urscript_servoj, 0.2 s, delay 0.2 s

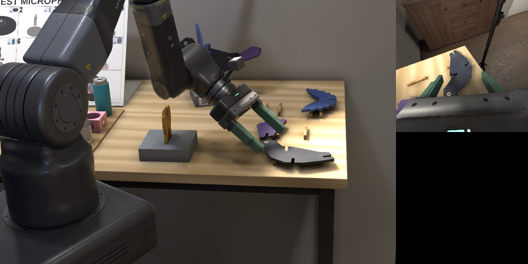R joints -15 61 102 -74 55 -19, 550 -73 52, 15 -78 -61, -98 -18 -1, 92. Torso joints 479. Base. Camera -458 -811 633, 67 62 -41, 66 -75 -6
servoj([-0.2541, 1.0676, 1.7878, -1.2995, 0.9683, -0.3323])
rq_move(41)
set_torso([0.479])
set_base([0.000, 0.000, 0.0000])

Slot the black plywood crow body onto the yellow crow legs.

servoj([-0.1673, 1.1174, 1.7667, -1.3922, 0.9276, -0.3233])
set_base([0.000, 0.000, 0.0001])
